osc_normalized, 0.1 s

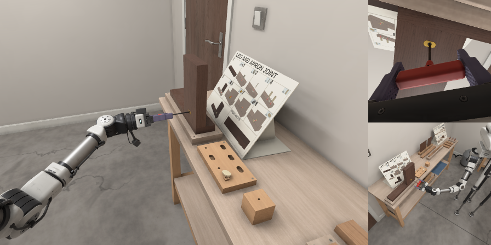R 855 299 89, 91 -41 1, 37 81 -46, 83. Base. Camera 410 -303 507, 57 64 -52, 74 -67 -2

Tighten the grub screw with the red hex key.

[0.000, 0.000, 0.000, 0.323, -0.141, 0.001, -0.28, 0.000, 0.000, 0.000]
